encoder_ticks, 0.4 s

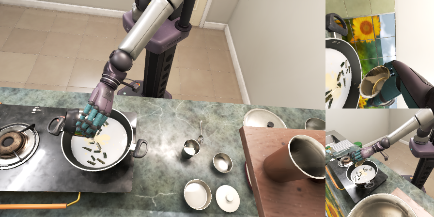R joints -72 48 -50 104 -3 -31 -8, 618 324 1133, 78 -13 -62, 43 82 37, 85, tips 18 -6 125, 20 95 126, 4 93 126, -13 91 122, -28 90 109. Torso joints 799. Camera 705 640 1724, -45 -28 -85, -70 70 14
1226,2595,1475,3229,2016,1694,1961,85,18,-6,125,20,95,126,4,93,126,-13,91,122,-28,90,109,799

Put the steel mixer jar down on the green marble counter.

1320,2550,1561,3228,2014,1679,2078,70,15,40,125,20,73,127,4,74,123,-13,86,122,-28,90,109,799
